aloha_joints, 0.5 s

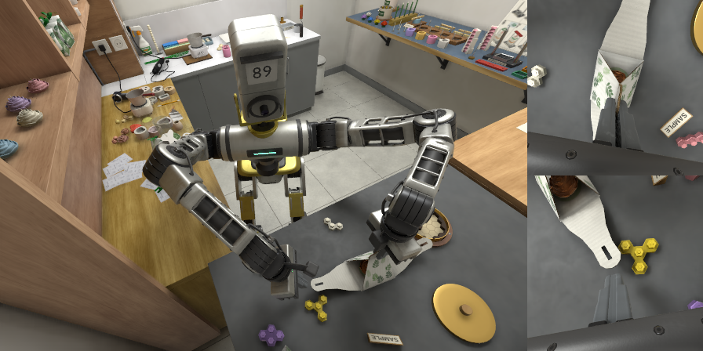R joints 125 2 -131 75 -22 48 -47, 491 80 64, 2 46 -89, 100 -6 0, 0. L joints 132 52 -121 96 -65 91 145, 441 280 115, 0 0 -100, 96 29 0, 3. Torso joints 227. Base. Camera 690 32 721, -66 -5 -75, 2 100 -9
[2.308, 0.901, -2.106, 1.684, -1.133, 1.596, 2.534, 0.02, 2.178, 0.037, -2.284, 1.318, -0.382, 0.843, -0.821, 0.00, 0.227, 0.000, 0.000, 0.000]

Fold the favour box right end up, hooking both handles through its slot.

[2.309, 0.901, -2.106, 1.684, -1.133, 1.597, 2.534, 0.01, 2.155, -0.006, -2.282, 1.314, -0.393, 0.804, -0.792, 0.00, 0.227, 0.000, 0.000, 0.000]
